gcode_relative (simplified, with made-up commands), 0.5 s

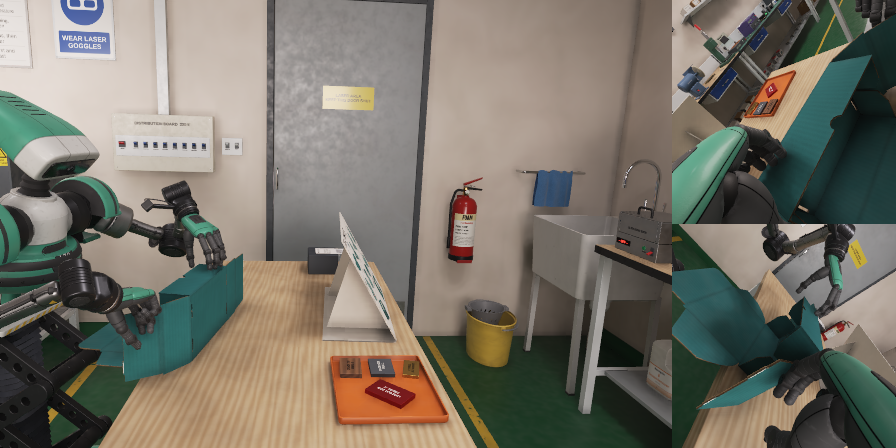R 485 -259 122, 22 28 -93, -8 96 27, 29, tips 15 25 124, 24 69 125, 6 69 125, -10 40 66, -21 39 60. L 470 95 169, 13 -7 -99, -82 55 -15, 77, tips 15 0 125, 21 -93 125, 5 -92 125, -12 -93 122, -27 -93 108. Base. Camera 970 -1130 546, -11 97 -20, 99 12 3

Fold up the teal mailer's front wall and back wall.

T1 G91 G1 X-52.7 Y47.7 Z-7.3 A4.2 B-14.3 C0.9 S29.2
T1 M100 (index) -0.3 0.7 1.0
T2 G91 G1 X0.0 Y0.0 Z0.0 A0.0 B0.0 C0.0 S76.4
T2 M100 (middle) 0.4 -1.6 0.6
